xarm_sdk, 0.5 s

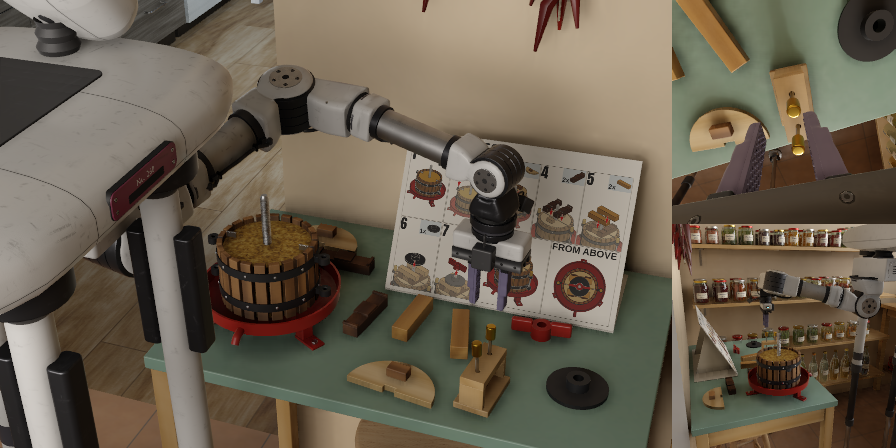R 511 -469 171, 0 1 -100, -12 -99 -1, 34. Base. Camera -825 -750 1113, 80 32 -51, 36 -93 -3
arm.set_servo_cartesian([511.3, -469.3, 170.6, -179.6, 0.0, -6.8])
arm.set_gripper_position(265)
base.move(0.0, 0.0, 0.0)

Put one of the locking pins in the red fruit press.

arm.set_servo_cartesian([507.1, -477.9, 132.4, -179.7, 0.0, -7.8])
